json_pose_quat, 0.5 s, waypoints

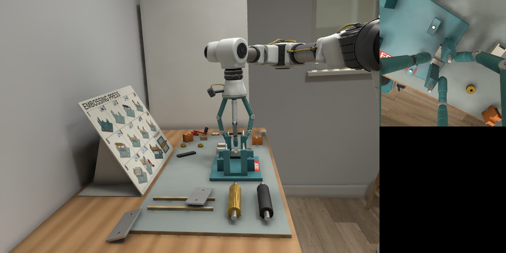R 401 -311 80, 0 0 -100, -17 -99 0, 41, tips 0 -27 199, 23 13 199, -23 13 199. Base. Camera 556 721 379, -1 -97 -23, -100 2 -6
{"arm": {"position": [0.401, -0.311, 0.080], "rotation": [0.001, -0.996, 0.084, 0.001], "gripper": 0.041, "thumb": [0.000, -0.027, 0.199], "index": [0.023, 0.013, 0.199], "middle": [-0.023, 0.013, 0.199]}, "base": [0.000, 0.000, 0.000]}

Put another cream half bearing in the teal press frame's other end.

{"arm": {"position": [0.374, -0.360, 0.129], "rotation": [0.002, -0.990, 0.138, 0.001], "gripper": 0.045, "thumb": [0.000, -0.029, 0.199], "index": [0.025, 0.014, 0.199], "middle": [-0.025, 0.014, 0.199]}}
